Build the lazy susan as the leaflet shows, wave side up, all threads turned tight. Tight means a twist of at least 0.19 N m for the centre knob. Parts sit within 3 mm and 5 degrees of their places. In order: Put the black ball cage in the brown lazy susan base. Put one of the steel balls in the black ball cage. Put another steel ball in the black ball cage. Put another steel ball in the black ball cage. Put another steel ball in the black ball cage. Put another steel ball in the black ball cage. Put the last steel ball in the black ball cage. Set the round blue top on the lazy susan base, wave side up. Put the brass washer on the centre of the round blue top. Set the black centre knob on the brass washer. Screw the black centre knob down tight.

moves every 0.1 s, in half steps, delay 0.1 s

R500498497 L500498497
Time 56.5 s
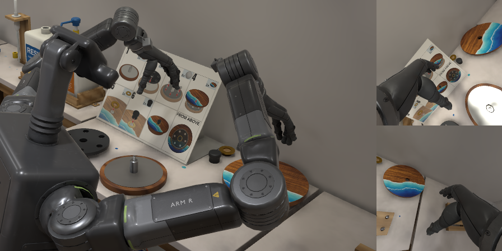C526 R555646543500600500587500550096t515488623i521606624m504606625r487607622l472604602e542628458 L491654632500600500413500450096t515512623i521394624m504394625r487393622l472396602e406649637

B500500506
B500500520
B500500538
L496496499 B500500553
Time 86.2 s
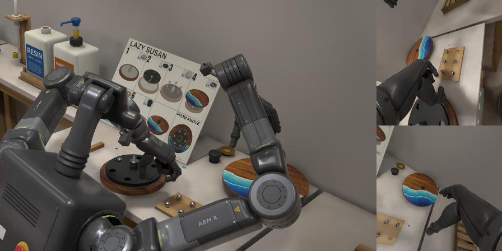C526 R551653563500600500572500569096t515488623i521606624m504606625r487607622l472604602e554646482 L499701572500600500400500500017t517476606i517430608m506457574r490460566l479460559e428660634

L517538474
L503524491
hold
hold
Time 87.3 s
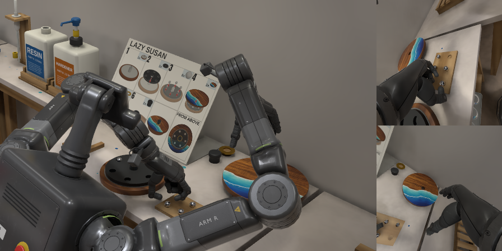C526 R551653563500600500572500569096t515488623i521606624m504606625r487607622l472604602e554646482 L503708568500600500400500500017t517476606i517430608m506457574r490460566l478461560e433663633

hold
hold
hold
L500510500t501495500i501505500
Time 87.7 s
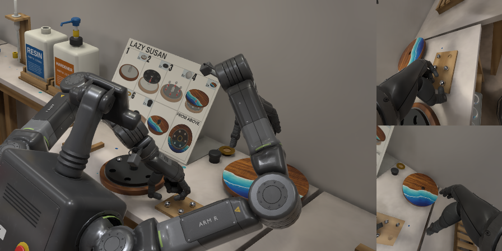C526 R551653563500600500572500569096t515488623i521606624m504606625r487607622l472604602e554646482 L503708568500600500400500500017t517476606i517430608m506457574r490460566l478461560e433662633

L501522501
L500524500i501505500
L499518499i500505500
L499508499t500499500i500505500
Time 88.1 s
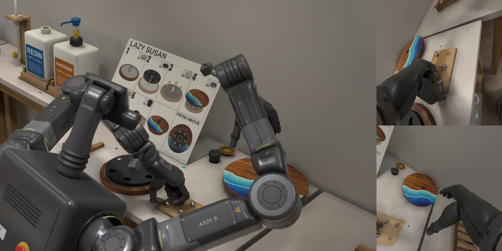C526 R551653563500600500572500569096t515488623i521606624m504606625r487607622l472604602e554646482 L503712568500600500400500500010t518471607i518435608m506457574r490460566l478461560e433665634

Lt499499500i500505500
Lt500497500i501505500
L497498500t500496500i501506500
Lt500500499i500501499
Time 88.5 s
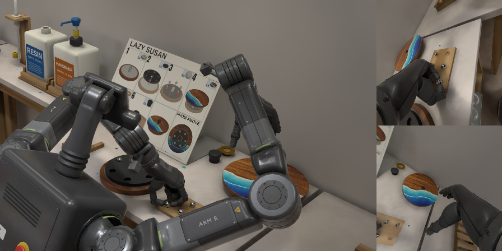C526 R551653563500600500572500569096t515488623i521606624m504606625r487607622l472604602e554646482 L503713568500600500400500500006t517470607i518440609m506457574r490460566l478461560e434666634

Lt500498498i500503497m500500499r500500499l501500499
L499490499t501495497i501505496m500500497r500500497l501500497
L499480501i501506497
L493464510m500500497r500500497
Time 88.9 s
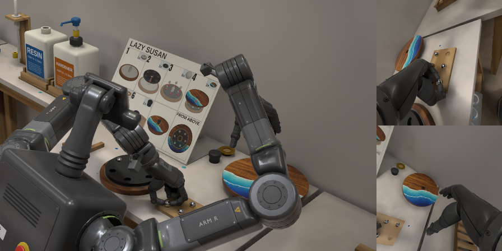C526 R551653563500600500572500569096t515488623i521606624m504606625r487607622l472604602e554646482 L503712568500600500400500500004t518468606i518441607m506457572r490460564l479461558e433665634

L486454526t500495498i501507497m500500497r500500497l501499497
L475450551m500500497e437486516
L466454575m500500497r500500497e411494522
L459458591m500500497r500499497l500500498
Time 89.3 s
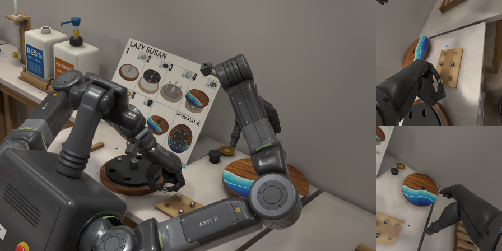C526 R551653563500600500572500569096t515488623i521606624m504606625r487607622l472604602e554646482 L500703575500600500400500500004t518468606i518440608m506457568r490460561l479460555e426662635

L457460595
L459462594m500500497r500499497l500500498
L459462591
L459462591
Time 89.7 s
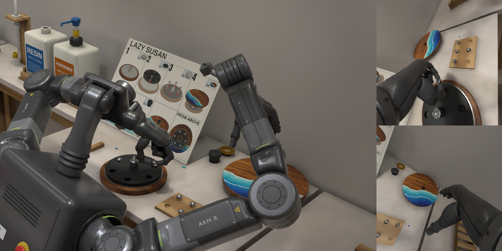C526 R550653563500600500572500569096t515488623i521606624m504606625r487607622l472604602e554646482 L491696595501600500400501500004t518468606i518440608m506457565r490459558l479460552e405665639

L459468591m500499498r500499499l500499499e429510495
L462488588
L464514580501500501500
L475550554m500499500r500499499l500499499
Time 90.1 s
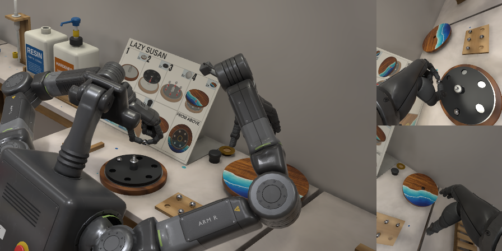C526 R550653563500600500572500569096t515488623i521606624m504606625r487607622l472604602e554646482 L482692616500600500400500501004t518468606i518440608m506456563r490458557l478459551e387670638

L488574530
L494572511
L497548500
L499524496
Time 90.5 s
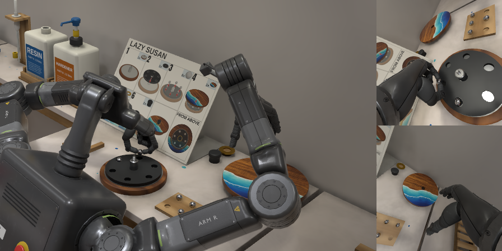C526 R550653563500600499572500569096t515488623i521606624m504606625r487607622l472604602e554646482 L480705620500600500400500501005t518468606i518440608m506455563r490458556l478458551e382675638

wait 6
L500496497
hold
hold
hold
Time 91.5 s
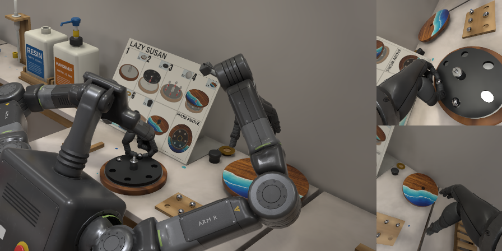C526 R550653563500600500572500569096t515488623i521606624m504606625r487607622l472604602e554646482 L480707620500600500400500500005t518468606i518440608m506455563r490458556l478458551e382677638

L500498500
L499500501
L499502501
L499502499
hold
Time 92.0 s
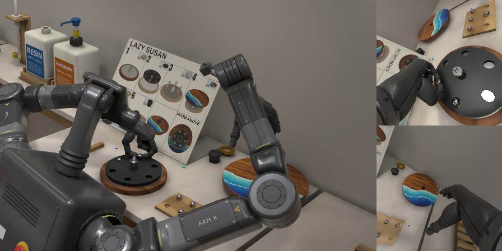C526 R550653563500600500572500569096t515488623i521606624m504606625r487607622l472604602e554646482 L480708620500600500400500500005t518468606i518440608m506455563r490458556l478458551e382677638

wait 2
Lt500498499i501504499
L499496499500498500500t501500500i500501500
Lt500501500i500499500
L499492499500500500500t500502500i500498499
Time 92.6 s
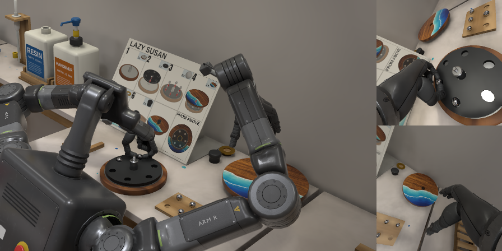C526 R550653563500600500572500569096t515488623i521606624m504606625r487607622l472604602e554646482 L480708620500600500400500500005t518468607i518440609m506455563r490458556l478458551e381677638

L500472497500502500500t500503500i500498499
L503448494t500504501i500497500e514480503
L521432479500504500500t499507501i499492500m500501504r500500503l500501503e538468507
L542432460500506500500t499505500m500500506r500501504e564462509
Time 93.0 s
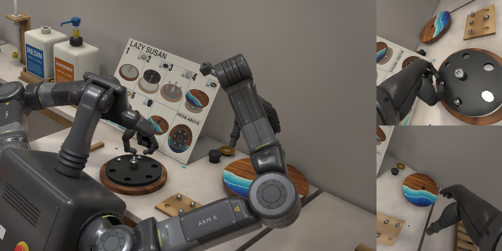C526 R550653563500600500572500569096t515488623i521606624m504606625r487607622l472604602e554646482 L480703620500600500400500500010t519471607i518437608m506455563r490458556l478458551e383675638

L561460440500510500500t499503499m500500506r500502508l501502506e584466509
L573496426500510500500m500500506l501501503
L571520416500512500500m500501505
L565524410501512499500m500501504r500500502l500500502
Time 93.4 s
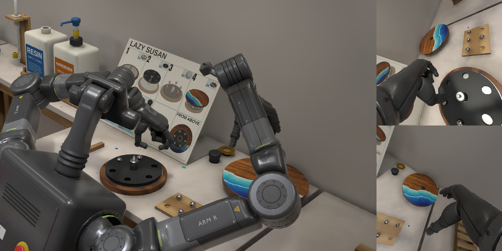C526 R550653563500600500572500569096t515488623i521606624m504606625r487607622l472604602e554646482 L492695609500600500400500506018t517476607i517430608m506455570r490460563l479460556e398668640

L555526403501512499500r500500502
L548526399500512497500m500500501e588492488
L540526396499512499500l500500502e585490482
L535524395500512500500
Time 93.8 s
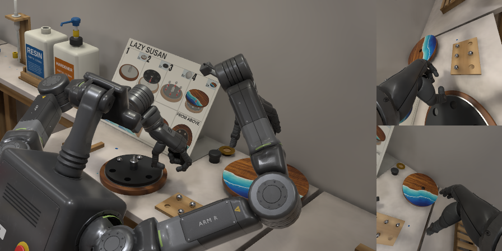C526 R550653563500600500572500569096t515488623i521606624m504606625r487607622l472604602e554646482 L506701587500600500401500516017t517476607i517430608m506456574r490460566l478460558e422666638

L528524394500512500500
L521524398499512499500
L515518416499508499500
L506512439500506500500
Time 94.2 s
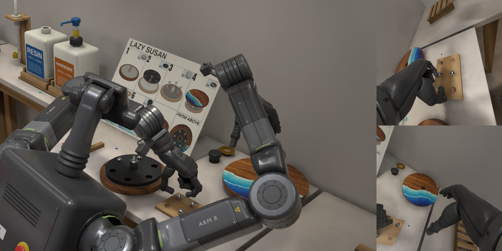C526 R551653563500600500572500569096t515488623i521606624m504606625r487607622l472604602e554646482 L511706568500600500403500524017t517476607i517430608m506456574r490460566l478460559e435666633

L501506467
L500500489
hold
hold
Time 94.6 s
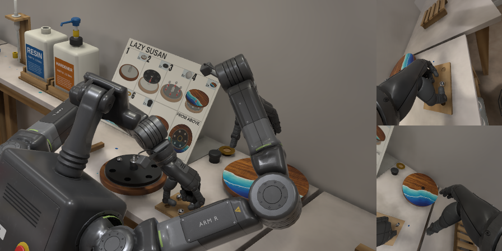C526 R551653563500600500572500569096t515488623i521606624m504606625r487607622l472604602e554646482 L513708560499600500404499526017t517476607i517430608m506456574r490460566l478460559e442665630

hold
hold
hold
L496498501
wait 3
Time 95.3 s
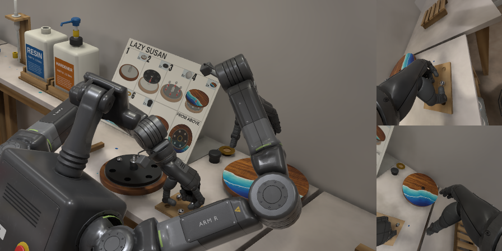C526 R551653563500600500572500569096t515488623i521606624m504606625r487607622l472604602e554646482 L512708560500600500404500526017t517476607i517430608m506456574r490460566l478460559e442665630

L497510503t500495500i500505500e496504504
L497522503500500497500e494510506
L497524503i501505500
L497518500i501505500
